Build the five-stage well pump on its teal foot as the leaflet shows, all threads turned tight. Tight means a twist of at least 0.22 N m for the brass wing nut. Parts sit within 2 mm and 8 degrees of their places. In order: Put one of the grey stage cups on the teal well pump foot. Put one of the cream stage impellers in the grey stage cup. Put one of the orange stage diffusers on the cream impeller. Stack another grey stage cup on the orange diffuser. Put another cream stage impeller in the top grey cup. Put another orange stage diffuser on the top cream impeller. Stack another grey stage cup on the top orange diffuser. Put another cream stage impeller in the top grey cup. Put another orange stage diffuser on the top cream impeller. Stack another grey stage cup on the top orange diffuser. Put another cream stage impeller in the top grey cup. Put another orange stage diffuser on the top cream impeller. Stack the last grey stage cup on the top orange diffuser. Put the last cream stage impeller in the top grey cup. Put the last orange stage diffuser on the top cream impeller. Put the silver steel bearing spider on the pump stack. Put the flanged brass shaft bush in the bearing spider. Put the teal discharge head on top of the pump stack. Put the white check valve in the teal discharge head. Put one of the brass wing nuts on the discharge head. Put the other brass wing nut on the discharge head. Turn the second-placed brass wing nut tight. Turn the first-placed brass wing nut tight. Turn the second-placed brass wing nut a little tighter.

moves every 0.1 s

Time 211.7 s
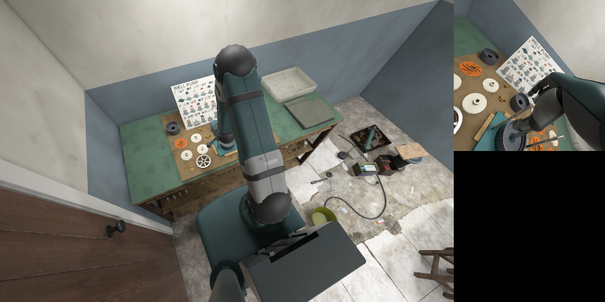C560 R484693390497598520461480590040t515509624i515585625m506543574e507560341 E476560

R451517496499487497500t501513499i501487499m500500498
R453524493499488498500t500504500i500495500m500500499
R455528492499489498500t501514499i501487499m500500498
R458531490499490499500t499495500i499506500m500500501
R459532489500490499500
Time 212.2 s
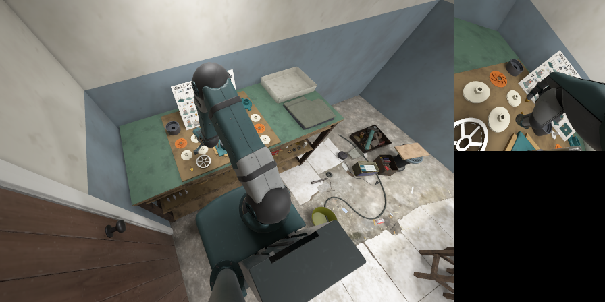C560 R461707386497598518443484580028t515517624i516577625m506543573e492571342 E476560

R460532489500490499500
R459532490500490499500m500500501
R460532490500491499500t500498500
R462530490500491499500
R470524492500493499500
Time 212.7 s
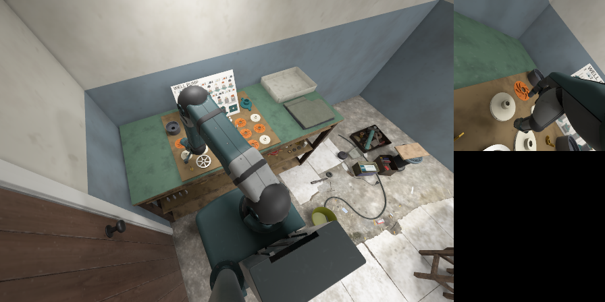C560 R442723382497598517430486570037t515511624i515583625m506543574e479588341 E476560

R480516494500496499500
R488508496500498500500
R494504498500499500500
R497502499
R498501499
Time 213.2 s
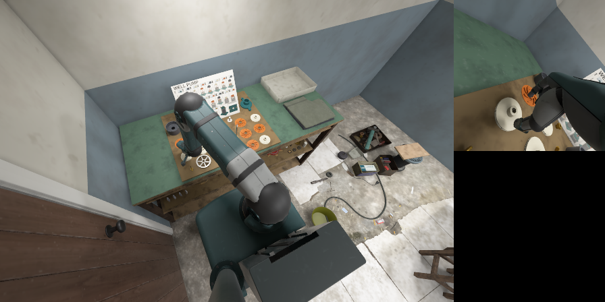C560 R437727381497598517427486567037t515511624i515583625m506543574e475593339 E476560

hold
R500500500500500500500
R500500500
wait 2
R500500494
R500500487499500501500
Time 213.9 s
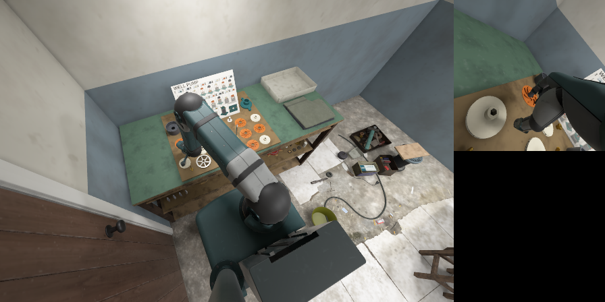C560 R437727380497599517427486567037t515511624i515583625m506543574e475593339 E476560

R500499478498500502500
R499499473497500503500
R499500476
R499500484498500502500
R500500491
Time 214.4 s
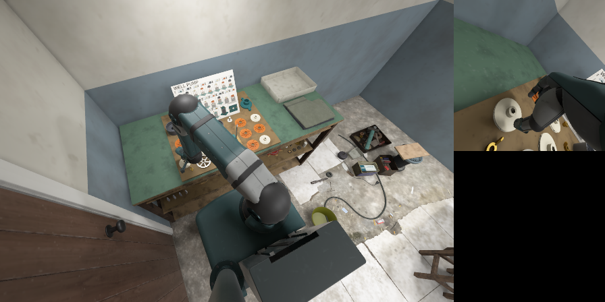C560 R436727370494599514428486567037t515511624i515583625m506543574e472591336 E476560

R499500495
hold
R500500499
hold
hold
hold
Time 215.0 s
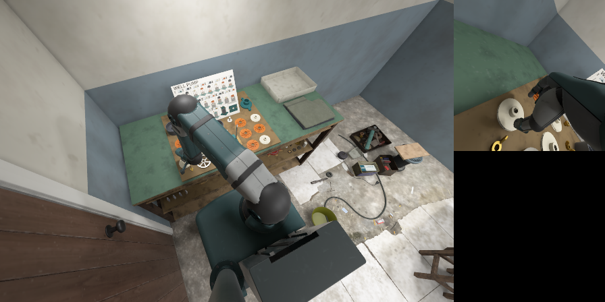C560 R436727367493599513428486568037t515511624i515583625m506543574e472591336 E476560

R499505498500499500500t500511500i500489500
R499510496t501510500i501490500m500500499
R500514496500499499500t500504500i500496500m500501500
R500514497500499499500t500503500i500496500m500501500
R500512499t500502500m500500501
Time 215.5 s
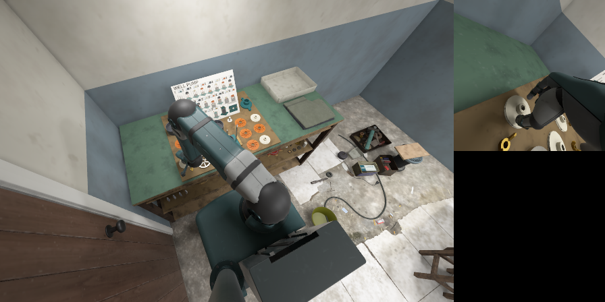C560 R436732366494599513426487566025t515519624i515574625m506544574e470596336 E476560

R500509500t500503500
R500505500t501508499i501492499m500500499
Rt502521495i503480495m500500497
Rt500505499i500495499m500500499
Rt500495501i499506501m500500501
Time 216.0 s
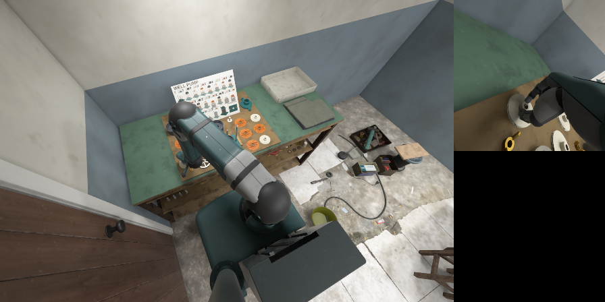C560 R436734366494599513426487566008t516530623i517563624m506544573e470598336 E476560

Rt499490502i498511502
hold
Rt499503501i499497501
Rt500506500i500496500
Ri500494500
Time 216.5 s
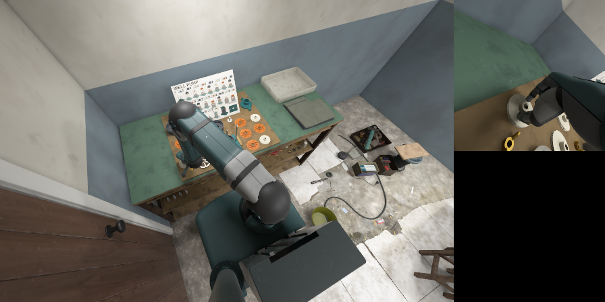C560 R436734366494599513427487566014t515527624i515568626m506544574e470598336 E476560

Rt500506500i500493500
hold
Rt500503500i501494500
Rt500505500i500497500
Rt500503499i501495499
Rt501507498i501491497m500500497
hold
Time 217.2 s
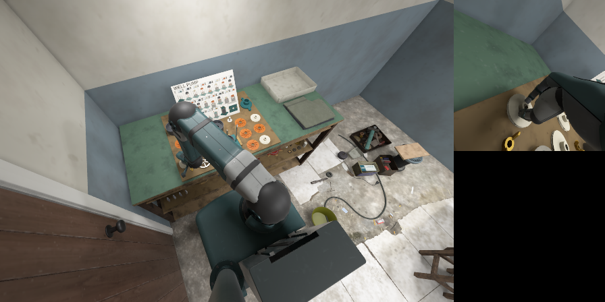C560 R436734366494599513427487566006t515531625i515562626m506544573e470598336 E476560

Rt500508498i501491498m500500497
Rm500500497
Rm500500497
Rt501508498m500500497
hold
R500500500500501501500m500500497
R501500500499503503500
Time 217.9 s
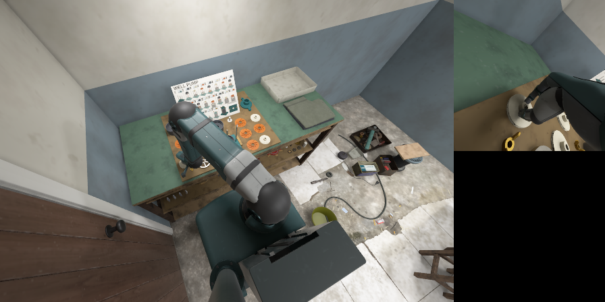C560 R436734366493599513427486567007t515531625i515561626m506544567e470598336 E476560

R501500501498505505500
R502500501496509508500m500500498
R502500501494512510500
R502500501493513512500
R502501501493513512500
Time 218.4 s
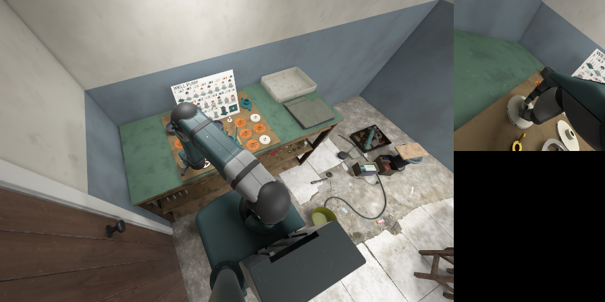C560 R436734366478597506444482581007t515531625i515561626m506544565e471600337 E476560

R503501500493513513500
R503501500493514513500
R503501501493513513500
R502502501493513513500
R502502500493512513500
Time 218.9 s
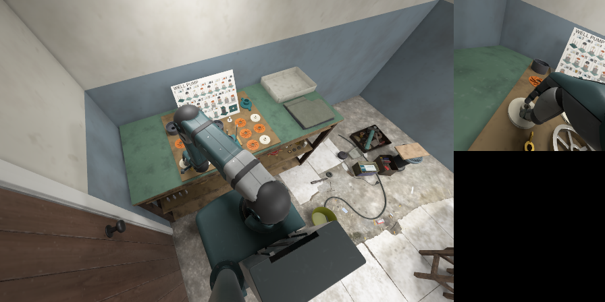C560 R436734366458591502468483593006t513532624i515562626m506544565e472604339 E476560

R502502500494511512500t504507498
R502502501496508510500
R501501501497505506500
R500500500499501500500
R499500500501497495500
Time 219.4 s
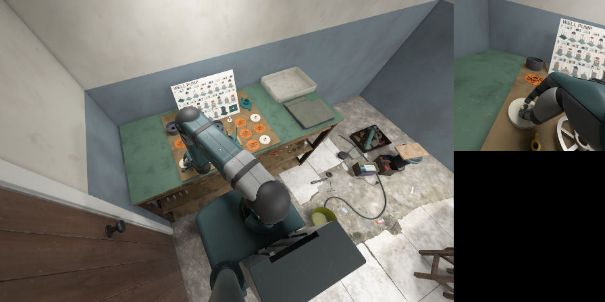C560 R437734366449586501479486597006t515531624i515562626m506544565e472606339 E476560

R499499500503493491500
R498499501503492490500
R498499500503493491500
R498499500502495494500
hold
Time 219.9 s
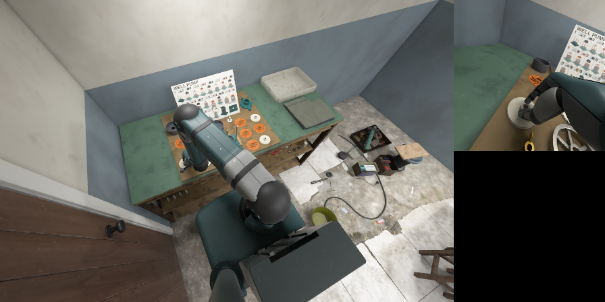C560 R436734366462592500466486593007t516531624i515561626m506544565e472603338 E476560

R500500500
hold
hold
R500493500
R502484500
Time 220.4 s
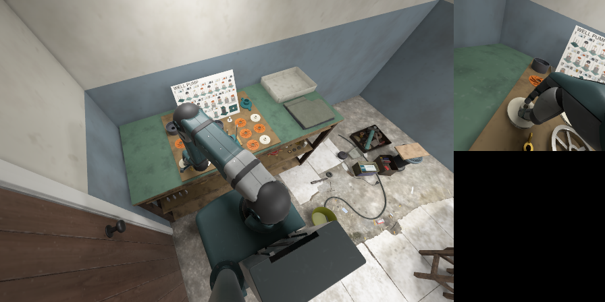C560 R437732366462592500466486593007t516531624i515561626m506544565e472602338 E476560

R510473503500502500500
R521467505500504500500
R531465507500506500500
R537465508500508500500
R539466509500509500500t499508498
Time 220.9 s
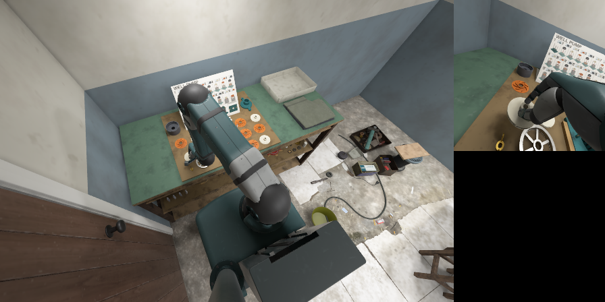C560 R448717369462592503474486595007t516531624i515561626m506544565e479586340 E476560

R539466509500509500500
R539466510500509499500
R539466510500509499500
R540466509500510500500
R540466509500510500500
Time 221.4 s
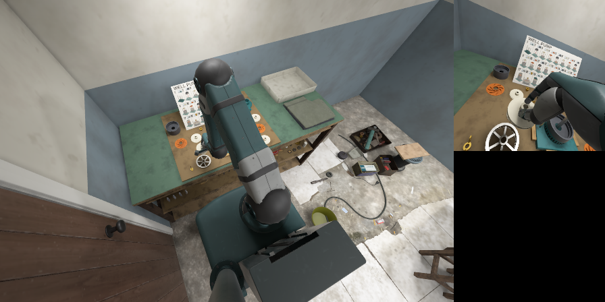C560 R470698374463592510491486599007t515531624i515561626m506544565e494568341 E476560

R540466510500510500500
R540468511500510499500
R540471517500511499500
R540476523500511500500
R538483531500511500500
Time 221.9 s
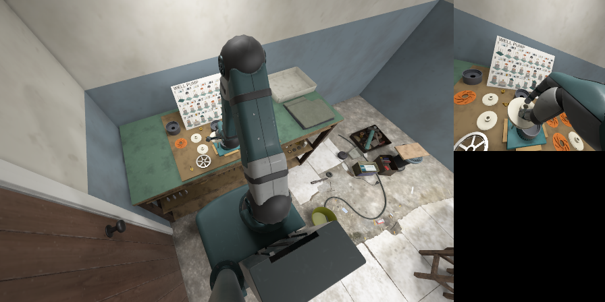C560 R490683383465592517510486598007t515531624i515561626m506544565e510553336 E476560

R535491537500511500500
R531500538500509500500
R527507535500507499500
R518511523500504499500
R509512510500502500500
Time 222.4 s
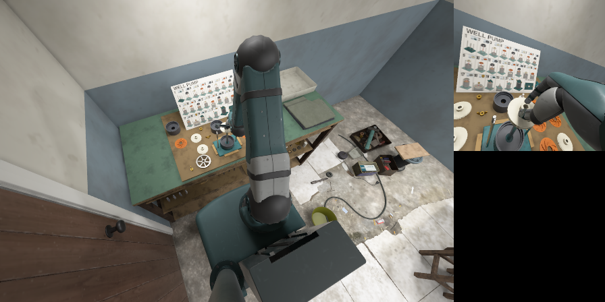C560 R502685398468593521522486597007t515531624i515561626m506544565e519555339 E476560

R503510502
R501505500
R501502500
R501501500
hold
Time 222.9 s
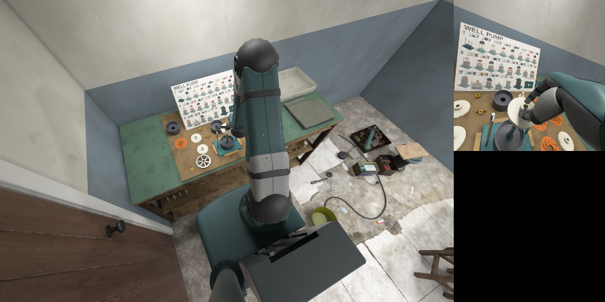C560 R502687399468593521523486596007t515531624i515561626m506544565e519557341 E476560

hold
R500500500500500500500
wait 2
R501505501500499499500
R501511502500499498500
R501515502
R500516501
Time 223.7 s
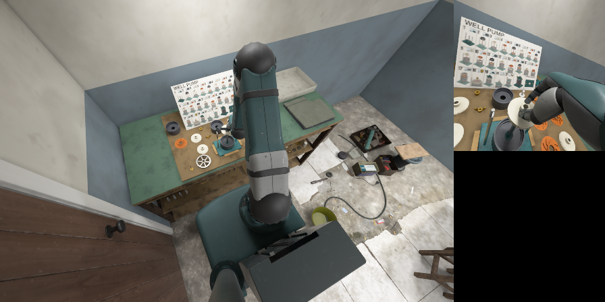C560 R503692399470593520521486597007t515531624i515561626m506544565e519561344 E476560

R500514500
R500511499
R500509499
R500507500
R500504500
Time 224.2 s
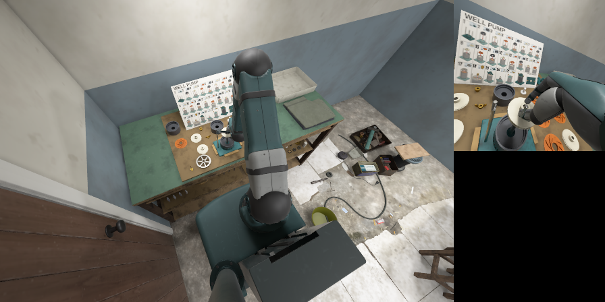C560 R503697399469593520521486597007t515531624i515561626m506544565e518566347 E476560

hold
hold
R500507500
R500514500
R500520501
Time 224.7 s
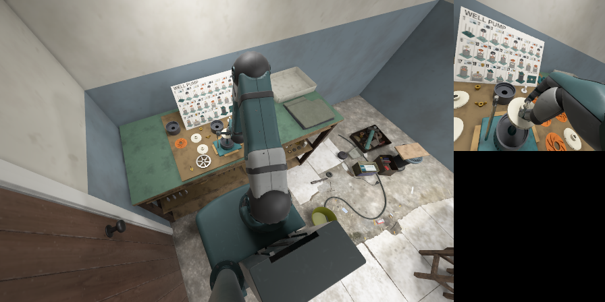C560 R503701399469593520521486597007t515531624i515561626m506544565e518569349 E476560

R500522500
R500523500
R500523500
R500523500
R500523500t501508498i501492497
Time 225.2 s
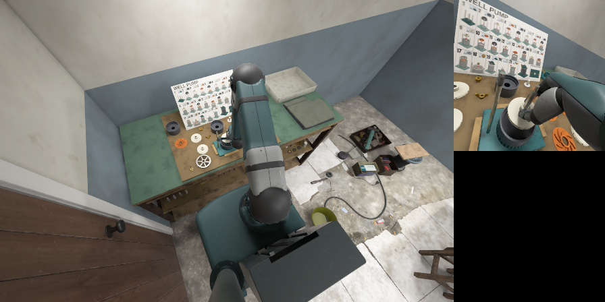C560 R503713399469593520521486597007t515531624i515561626m506544565e517580354 E476560

R500524500
R501523500
R501518500
R500513500
R500509500
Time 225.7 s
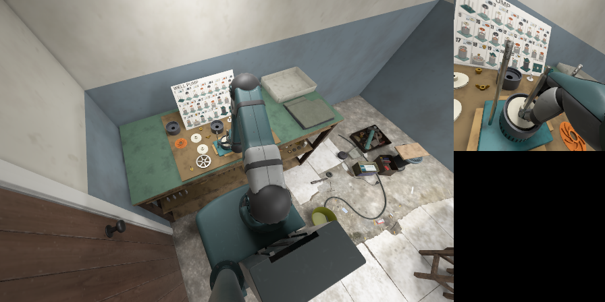C560 R503722399469593520521486597007t515531624i515561625m506544565e517590358 E476560

R500506500
R500503500
R500501500
hold
hold
Rt501504499i501496499
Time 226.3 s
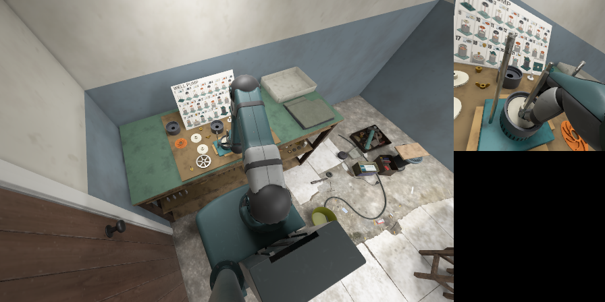C560 R503723399469593520521486597007t515531624i515561625m506544565e516591358 E476560

Rt499500500i500499500
Rt500498500i500502500
Rt500496500i500504500
Rt500493500i500508500m500500502
Rt500493500m500501504
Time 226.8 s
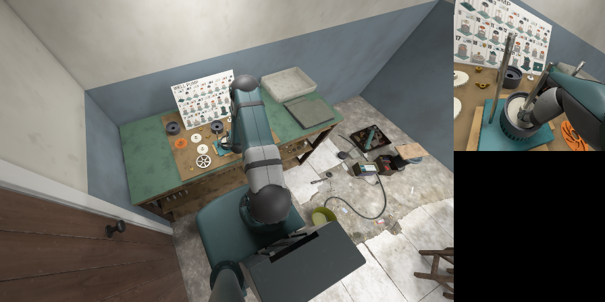C560 R503723399469593520521486597014t516526624i516567626m506544566e516591358 E476560

Rt500494500m500500505
R500501500t499495500i499501500m500500503
Rm500500502
Rm500500502
R500498500
R500494500m500500502
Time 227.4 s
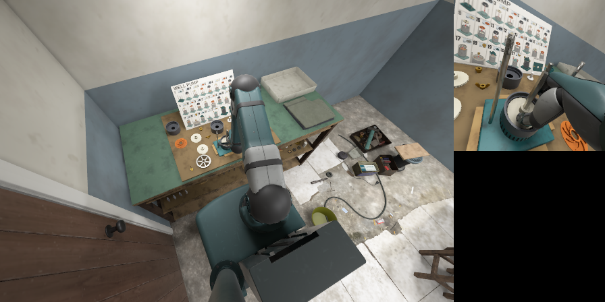C560 R503723399469593520521486597020t515522624i515569626m507544571e516591358 E476560

R500489500t499501500m500500502
R500484500t500503500m500500502
R500484500t500504500
R500487500m500500502
R500491500
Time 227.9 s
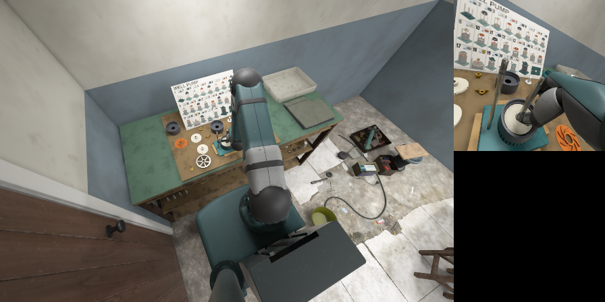C560 R503716399469593520521486597017t515524624i515569626m507544573e517584356 E476560

R500495500
R500497500
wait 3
Rt500499500i500501500
Rt500491501i500510501
Rt500478502i500524501
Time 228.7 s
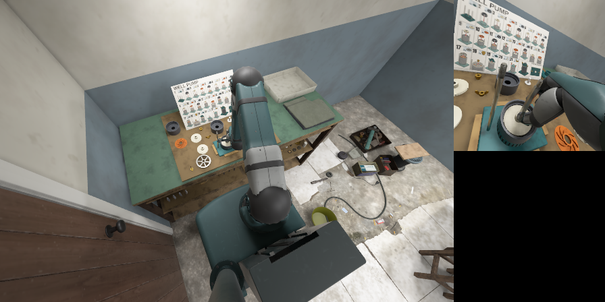C560 R503715399470593520521486597020t515523625i515571626m507544574e517583355 E476560

Rt500470500i500531499
Rt501471497i501526496
Rt500482497i501515497
Rt500491498
hold
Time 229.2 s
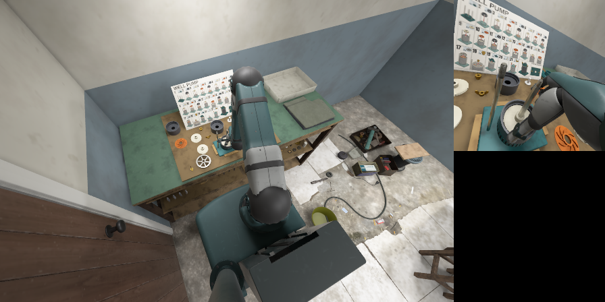C560 R503715399469593520521486597072t515488623i515606623m507544574e517583356 E476560

hold
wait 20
R500492500t500515501i500483500
R500483500t500516501i499482498
R500471500t500514499i500484495
R500463500t500509494i501486484
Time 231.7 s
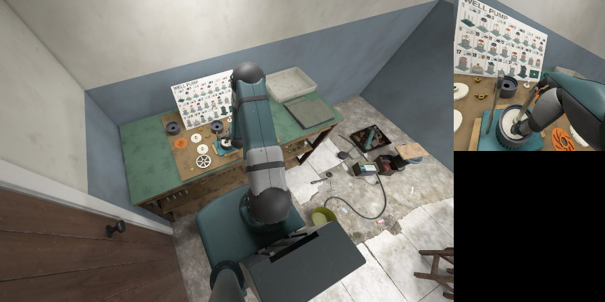C560 R503708399470593520521486597048t515503624i515588622m507544574e517577353 E476560

R499457501t500511487i501489486
R499457504499500500500t501510484i500497492
R497462517497501500500t500505490i500498496
R496472531494502501500t500504493
R502492541494504501500t499503500i500496498m500500499
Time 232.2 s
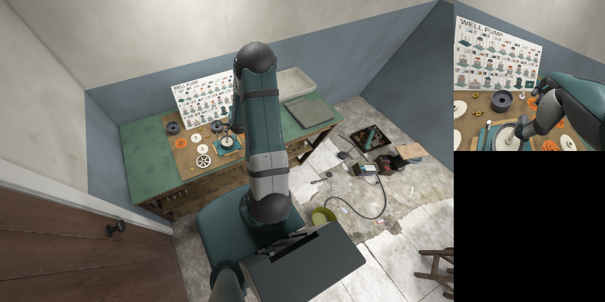C560 R502689406469594517523490597030t516515609i516577608m507544574e519559343 E476560

R511513542496505501500t500502498i500499500m500499500
R518528539497506501500t501504499i501495499m500499499
R521533536498506501500t501500498i500501500m500500501
R523535534499506501500
R524535533499506500500
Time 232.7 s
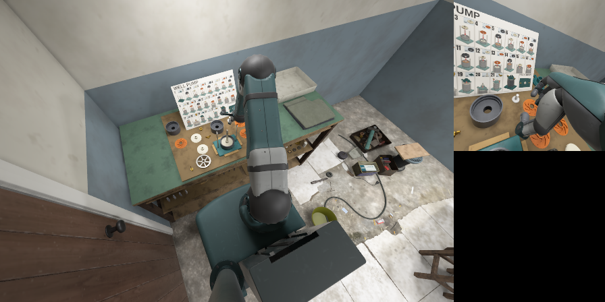C560 R510701425469594514532496595026t516518606i516575607m507544574e523574353 E476560

R524536533499505500500
R524536533499505500500
R524536533499505501500
R524536533499505501500
R522537530500504500500
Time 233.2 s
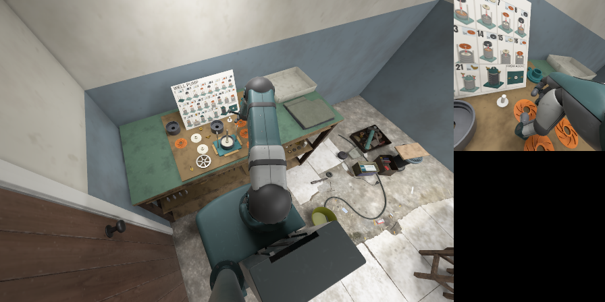C560 R520717441469594514540499592028t517517606i516576607m507544574e529597360 E476560

R518536524500503500500
R512529514500502500500
R506519505
R502510501
R501506500
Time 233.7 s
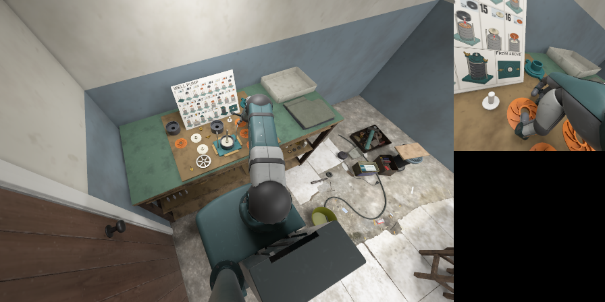C560 R526732450469594514543500590028t517517606i516576607m507544574e531613361 E476560

hold
R501502500
hold
hold
hold
R500505500
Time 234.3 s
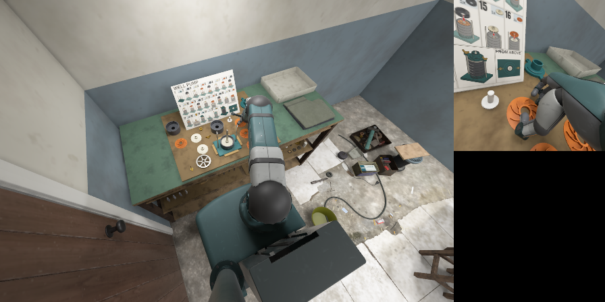C560 R526733450469594515543500590028t517517606i516576607m507544574e531614361 E476560

R501510499
R501514499
R501514499
R500512500
R500509500
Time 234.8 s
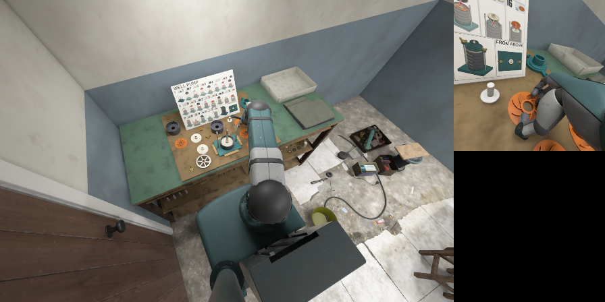C560 R526739449470594515543500590028t517517606i516576607m507544574e531621361 E476560

R500505500
hold
hold
hold
Rt500505500i500495500
hold
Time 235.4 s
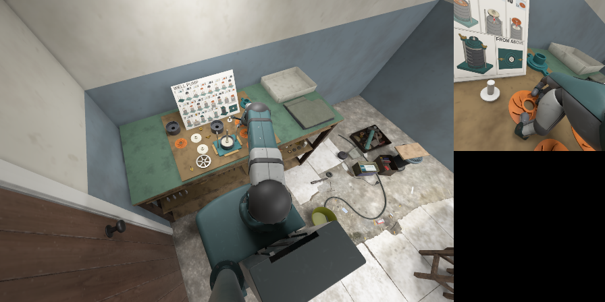C560 R526740449470594515543500590027t517518606i516576607m507544574e531622360 E476560

hold
Ri501495500
Ri501495500
Rt500501500
Rt500498500i500499500
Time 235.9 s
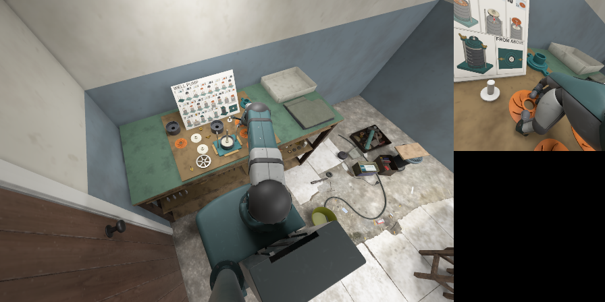C560 R526740449470594515543500590018t517522606i517568608m507544574e531622360 E476560

Rt499500500i500498500m500500498
Ri500498499m500500497
Rt500502500i500497499
Rm500500497
Rt500502500m500500497
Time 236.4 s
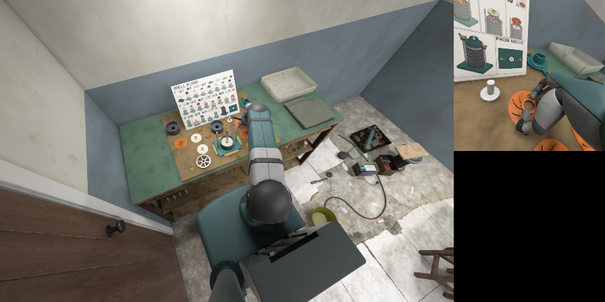C560 R526740449470594515543500590016t517523606i517566607m507544571e531622360 E476560

Rt500502500i500497500m500500497
R500499500i500498500m500500497
R500493500
R499485499m500500499
R494472494
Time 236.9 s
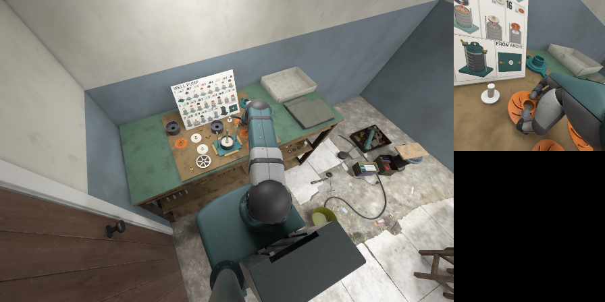C560 R526736449469594515543500590016t517524607i517566608m507544568e531619361 E476560

R487463488500498500500
R480460482500497500500
R475460477500496500500
R474460476499495500500
R473459475499495500500
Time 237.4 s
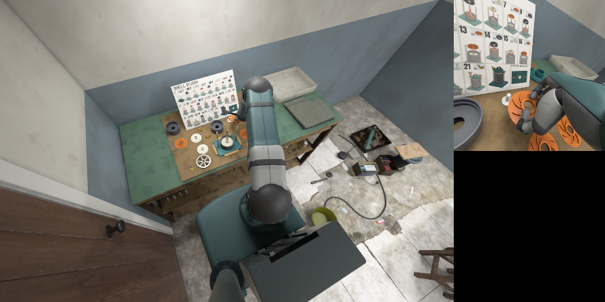C560 R516716438469594513538500593016t517524607i517566608m507544568e527594359 E476560

R473460475499495500500i501497499
R473461474500495500500t500502499i501495499
R475464470500495500500m500500499
R478467465499495500500
R482473459499496500500
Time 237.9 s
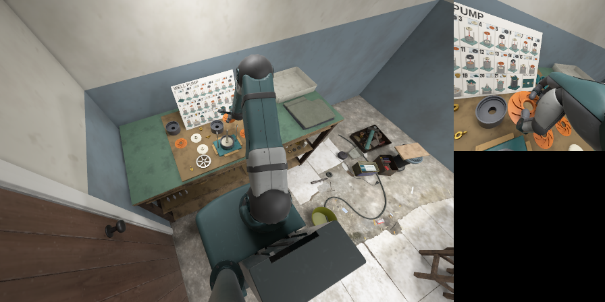C560 R504697423468594511530499595015t517524607i518566608m507544567e521572351 E476560

R486479454499497500500
R492487452499497500500
R496493454
R498498466
R499501479
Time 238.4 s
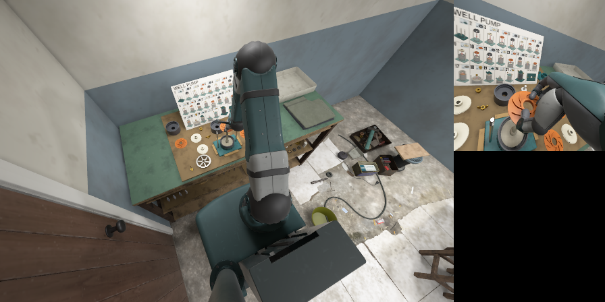C560 R502692402467594509526500596015t517524607i518566609m507544567e519560344 E476560

R500501490i500496498
R500501495500500500500t499501499
R500500498m500500501
hold
R500500499
hold
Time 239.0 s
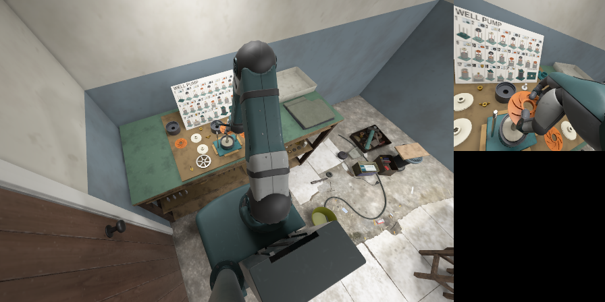C560 R502692399467594509526500596016t517524607i517566608m507544567e519559343 E476560

hold
hold
R500505501
R500511502
R501520502
R501527501
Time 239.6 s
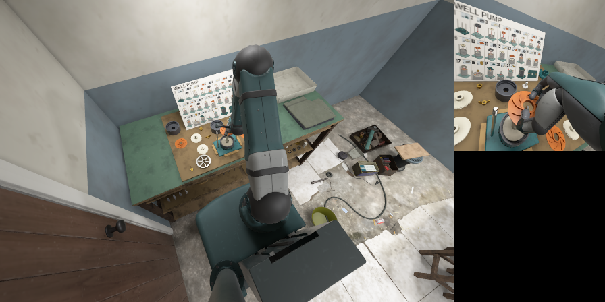C560 R502698400467594509526500596016t517524607i517566608m507544567e518563346 E476560

R500532500
R500533500
R500534500
R501534500
R501534500
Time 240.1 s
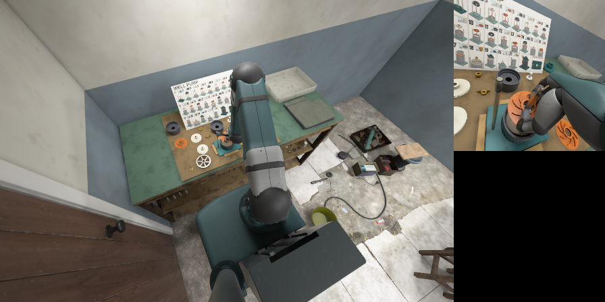C560 R502716400467594509526500596016t517524607i517566608m507544568e517578354 E476560

R501531500
R500523500
R500515500
R501509500
R501506500
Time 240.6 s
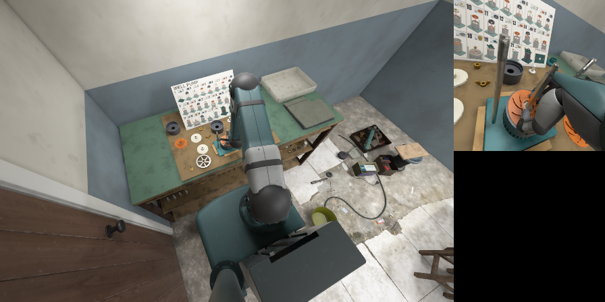C560 R502725400467594509526500596016t517524607i517566608m507544568e516589357 E476560

hold
R500502500
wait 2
Ri501498499
Rt499500500i500499500
Rt500498500i500502500
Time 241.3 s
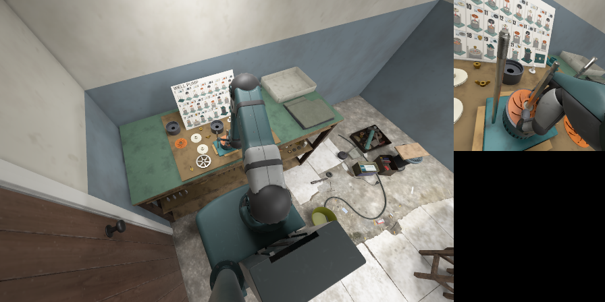C560 R502725400467594509526500596016t517524607i518566608m507544568e516590358 E476560

Rt499495501i499504500
Rt499492501i499510500m500500502
Rt499494500i498512501m500500504
Rt499496499i499511500m500500505
Rt499498499i499508500m500500504
